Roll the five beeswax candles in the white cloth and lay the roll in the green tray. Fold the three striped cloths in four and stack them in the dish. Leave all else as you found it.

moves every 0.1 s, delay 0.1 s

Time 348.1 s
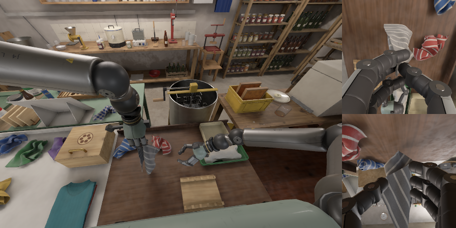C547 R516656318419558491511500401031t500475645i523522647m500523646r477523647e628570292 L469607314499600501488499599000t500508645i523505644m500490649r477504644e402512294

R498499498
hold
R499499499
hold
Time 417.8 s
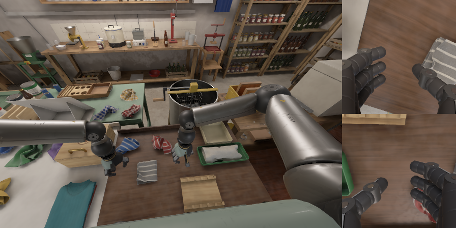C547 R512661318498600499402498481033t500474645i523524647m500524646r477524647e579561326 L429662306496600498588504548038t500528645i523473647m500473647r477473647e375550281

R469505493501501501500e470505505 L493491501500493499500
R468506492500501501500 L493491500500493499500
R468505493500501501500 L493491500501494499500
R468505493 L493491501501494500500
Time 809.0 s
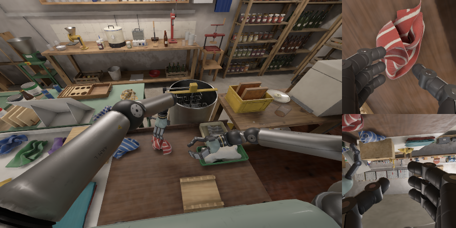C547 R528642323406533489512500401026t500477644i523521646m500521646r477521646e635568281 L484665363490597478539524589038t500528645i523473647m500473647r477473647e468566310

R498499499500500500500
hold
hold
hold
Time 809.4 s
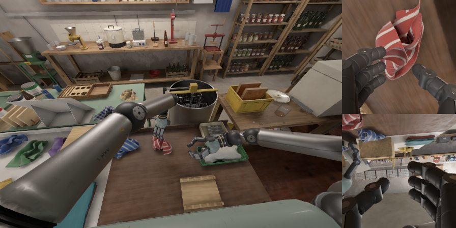C547 R528642323406533488512500401026t500477644i523521646m500521646r477521646e635568281 L484665363490597478539524589038t500528645i523473647m500473647r477473647e468566309

L498498497
L496498496
hold
hold
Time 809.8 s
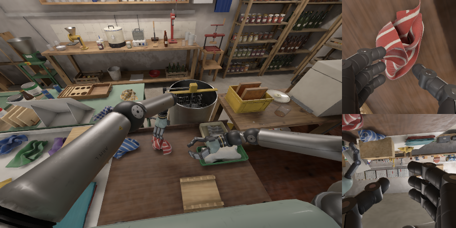C547 R528643323406533489512500401026t500477644i523521646m500521646r477521646e635568281 L483665362490597478539524589038t500528645i523473647m500473647r477473647e467565310

hold
hold
L499501496501500499500t500499500i500501500m500501500
L499502496502500499500r500501500
L499504496503500499500
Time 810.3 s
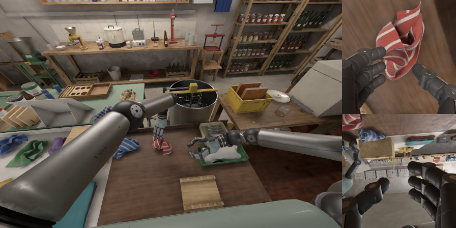C547 R528643323406533488512500401026t500477644i523521646m500521646r477521646e635568281 L483665362491597479539523589037t500528645i523473647m500473647r477473647e465565311

L501505495504500498500
L501506495505500497500
L502507496506500497500e476502503
L503507496506500497500
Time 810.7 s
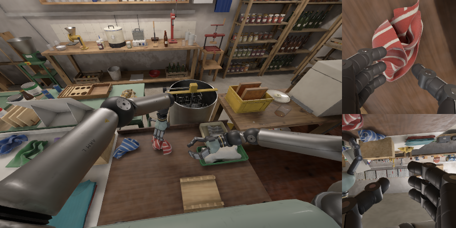C547 R528642323406533488512500401026t500477644i523521646m500521646r477521646e635568281 L484668361494599486540516590036t500528645i523474647m500474647r477474647e454563313

L503507496506500497500
L502508497505499497500
L501509497504499498500
L500509497
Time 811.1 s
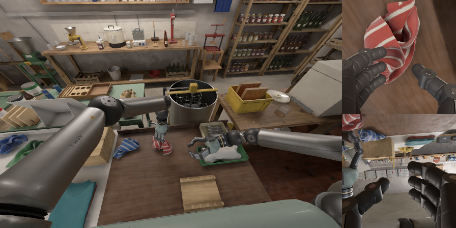C547 R528642323406533488512500401026t500477644i523521646m500521646r477521646e635568281 L486672361498600493539507592036t500528645i523474647m500474647r477474647e447564314

L500509498501500499500
L500509498
L499509498
L499508498
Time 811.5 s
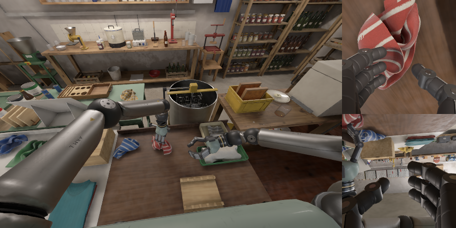C547 R528642323406533489512500401026t500477644i523521646m500521646r477521646e635568281 L486677360498600495539505592036t500528645i523474647m500474647r477474647e448567313

L499506498
L499504498
L499503499
L499502499
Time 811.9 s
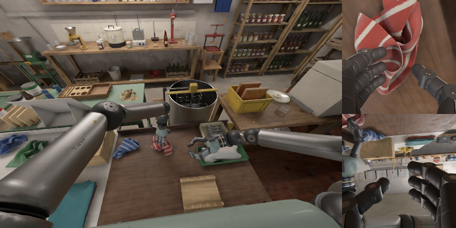C547 R528642323406533489512500401026t500477644i523521646m500521646r477521646e635568281 L486680360498600495539505592036t500528645i523474647m500474647r477474647e449569313

L499500498
hold
hold
hold
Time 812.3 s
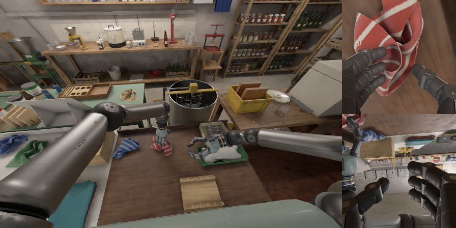C547 R528642323406533488512500401026t500477644i523521646m500521646r477521646e635568281 L486680360498600495539505592036t500528645i523474647m500474647r477474647e449569313

hold
L499499499
L499499500
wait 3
L499500498t500496500i500504500m500504500r500503500
L499500498499500501500t500495500i500506500m500505500r500505500
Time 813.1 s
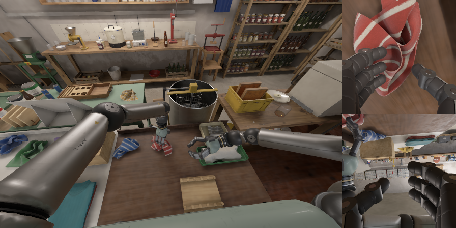C547 R528642323406533488512500401026t500477644i523521646m500521646r477521646e635568281 L486680361498600495539505592036t500528645i523474647m500474647r477474647e449569313

L498499497t500495500m500505500
L498498497499500501500t500495500i500504500m500505500r500505500
L497499497499500501500t500497499i500502499m500502499r500501499
L498499497499500501500t500494498i500504499m500503499r500503499
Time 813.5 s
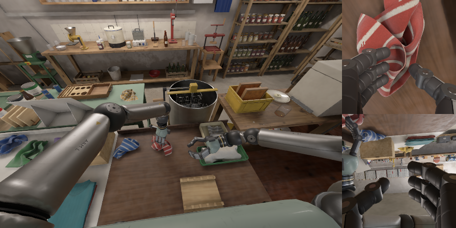C547 R528642323406533488512500401026t500477644i523521646m500521646r477521646e635568281 L486680360497600493539507592025t500522645i523480647m500480647r477479646e451570312

Lt500499500i500501500m500501500r500499500
Lt500497499i500502500m500502500r500501500
L499499499t500495499i500503500m500503500r500503500
Lt500501501i500499500m500500501r500500501
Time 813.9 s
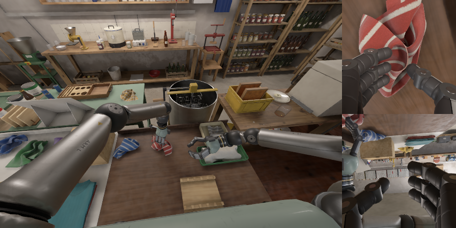C547 R528642323406533489512500401026t500477644i523521646m500521646r477521646e635568281 L486680360496600492539508592019t500519644i523482646m500482646r477480646e451570312

Li500499500m500499500r500501500
hold
Lm500499500
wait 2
L499500498r500500501
L499501498
L499502499
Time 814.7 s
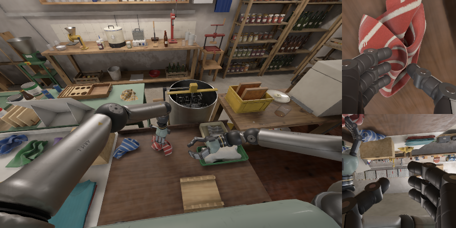C547 R528642323406533488512500401026t500477644i523521646m500521646r477521646e635568281 L486681360496600492539508592022t500520645i523481646m500481647r477481646e452570312

L499502499
L500503498
L500504498
L499505498
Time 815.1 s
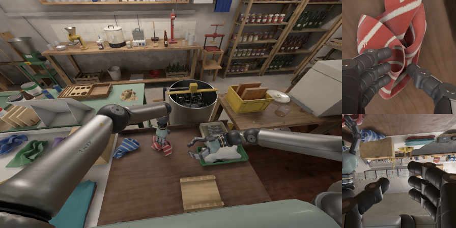C547 R528642323406533488512500401026t500477644i523521646m500521646r477521646e635568281 L486682360496600492539508592022t500520645i523481646m500481647r477481647e453572312

L499504498499500499500
L499503498
L498503499500500500500
L498502498
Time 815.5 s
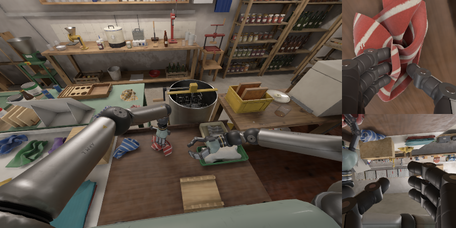C547 R528642323406533489512500401026t500477644i523521646m500521646r477521646e635568281 L486684360497600491539509591022t500520645i523481646m500481647r477481647e455574311

L499501498
hold
hold
hold
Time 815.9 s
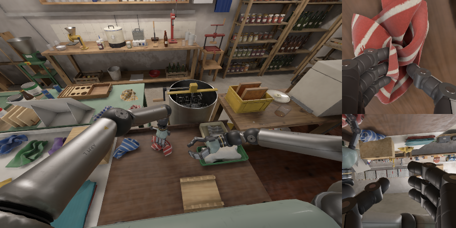C547 R528642323406533489512500401026t500477644i523521646m500521646r477521646e635568281 L486685360497600492539509591022t500520645i523481646m500481647r477481647e455574311

L499498498t500497500i500503500m500504500r500503500
Lt500497499i500501500m500502500r500502499
L498497497t500499500m500501500r500502500
L498497497t500496500i500503500m500503500r500504500
L498497498t500496500i500505500m500505500r500505500
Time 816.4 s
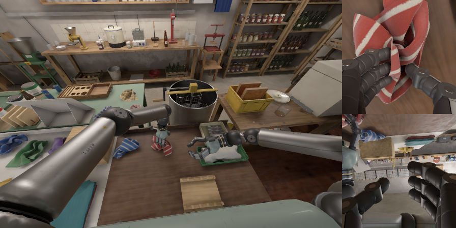C547 R528642323406533488512500401026t500477644i523521646m500521646r477521646e635568281 L486685360497600492539509591017t500518645i523483646m500483647r477484647e454573311

L499497497t500495500r500505500
Lt500495500i500505500m500505500r500506500
Lt500495500i500505500m500505500r500505500
Lt500495500i500505500m500505500r500506500
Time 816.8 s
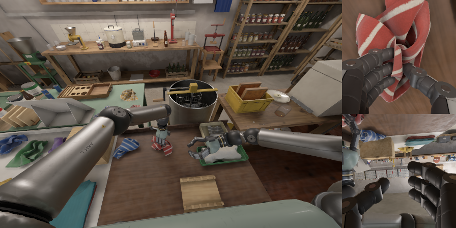C547 R528642323406533488512500401026t500477644i523521646m500521646r477521646e635568281 L486684359497600492539509592006t500513645i523488647m500489647r477490647e453573311

Lt500495500i500505500m500505500r500506500
Lt500495500i500505500m500505500r500506500
Lt500495500i500505500m500506500r500506500
Lt500495500i500505500m500506500r500506500
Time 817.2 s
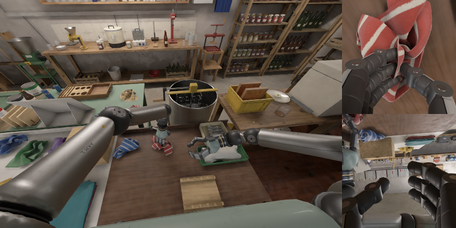C547 R528642323406533488512500401026t500477644i523521646m500521646r477521646e635568281 L486684359497600492539509591000t500509646i523493647m500492648r477496647e453573311

Lt500494500i500506500m500508499
Lt500496498i500501499m500505498r500502499
Lt500491496i500503498m500508496r500504498
Lt500486493i500505497m500511495r500505497
Lt500485493i500506498m500512495r500505497
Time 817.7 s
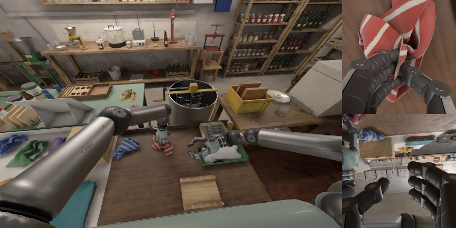C547 R528642323406533489512500401026t500477644i523521646m500521646r477521646e635568281 L486684359497600492539509591000t500509646i523497646m500492649r477501646e453573311

Lr500504498
hold
hold
hold
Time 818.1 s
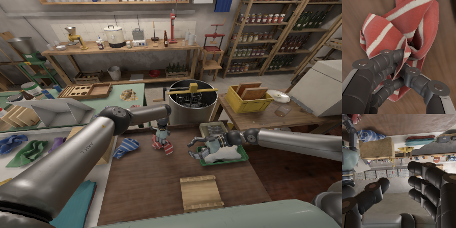C547 R528642323406533489512500401026t500477644i523521646m500521646r477521646e635568281 L486684359497600492539509591000t500506645i523502645m500491649r477505644e453573311

hold
hold
L498495498
L498491498
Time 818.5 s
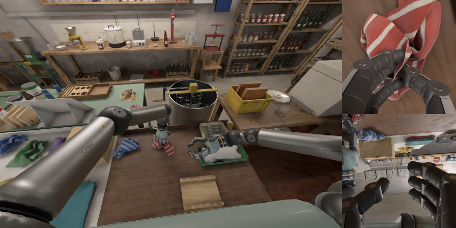C547 R528642323406533488512500401026t500477644i523521646m500521646r477521646e635568281 L486684359497600492539509591000t500506645i523502645m500491649r477505644e452572312

L497486497501499500500
L497482496
L496478496502499499500
L496476496502498499500
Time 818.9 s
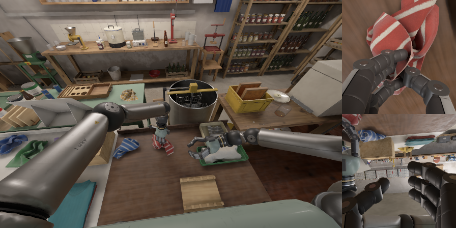C547 R528642323406533488512500401026t500477644i523521646m500521646r477521646e635568281 L485678358497600493538508592000t500505645i523502644m500490649r477505644e446566313

L495475495
L496476494501498500500
L496476493501497499500
L494477492501496499500
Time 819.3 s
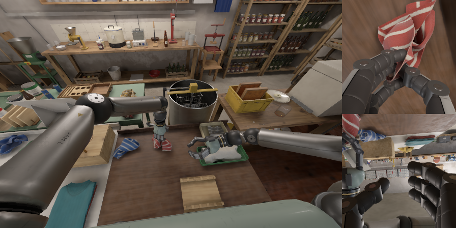C547 R528642323406533488512500401026t500477644i523521646m500521646r477521646e635568281 L483667357498600495535505593000t500505645i523502644m500490649r477505644e437559314

L493478490501495500500
L493478489501495500500
L493477489501495500500
L494478489501495500500
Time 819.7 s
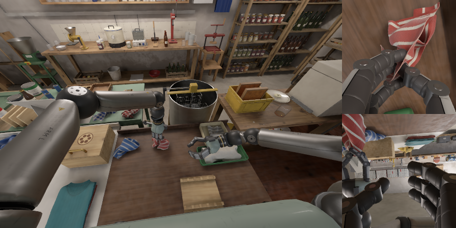C547 R528642323406533488512500401026t500477644i523521646m500521646r477521646e635568281 L481658353499600497528503596000t500505645i523502644m500490649r477505644e429553313

L493478489500495500500
L493478490500495499500e488484497
L493478489501495499500e489478496
Re499498503 L493479489501495500500e491481497
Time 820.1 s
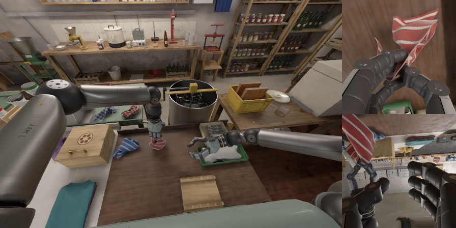C547 R528642323406533488512500401026t500477644i523521646m500521646r477521646e636568281 L478648349499600498521502598000t500505645i523503644m500490649r477505644e422545312

L493478489501494500500e489485496
R499499499 L493478489501494500500e489481495
L493479488500495499500e491479494
L493479487500495498500e488483493
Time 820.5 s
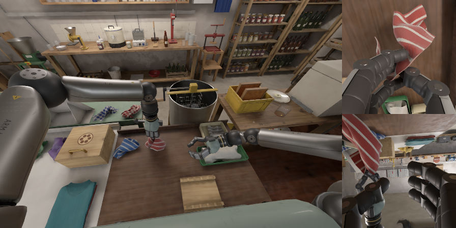C547 R528643323406533488512500401026t500477644i523521646m500521646r477521646e635568281 L476639344500600500512500599000t500505645i523503644m500490649r477505644e417537309

L492480486500495498500
L491481485500496497500
L491481484500496496500
L491483483500495496500
